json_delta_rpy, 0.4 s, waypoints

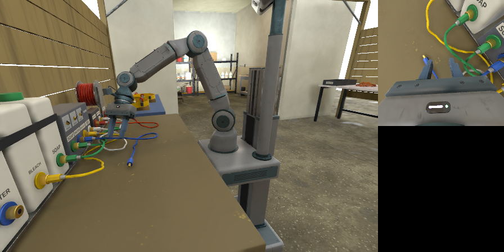R 564 128 115, 25 47 -85, 88 -47 0, 42. Base. Camera 410 800 350, -19 -93 -32, -98 21 -3

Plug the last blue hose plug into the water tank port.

{"arm": {"position": {"x": -43.0, "y": 39.6, "z": -36.9}, "rotation": {"roll": 0.5, "pitch": -0.2, "yaw": 28.6}}}
